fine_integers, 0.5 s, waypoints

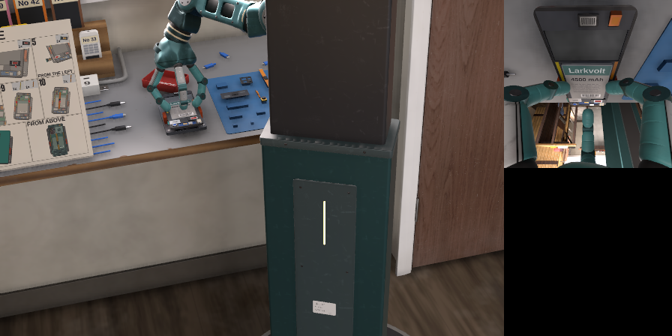R 178 400 41, -38 -20 -90, 1 -98 21, 52, tips 0 -38 144, 33 19 145, -24 14 143. Base. Camera -1395 -237 979, 80 24 -55, 26 -96 -5
17763,39963,4085,28709,-453,-5698,5243,0,-3781,14447,3253,1878,14500,-2440,1409,14297,0,0,0

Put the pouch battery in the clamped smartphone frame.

17789,40123,4187,28686,-311,-5762,5446,0,-3972,14641,3368,1987,14724,-2540,1509,14497,-12,-1,0
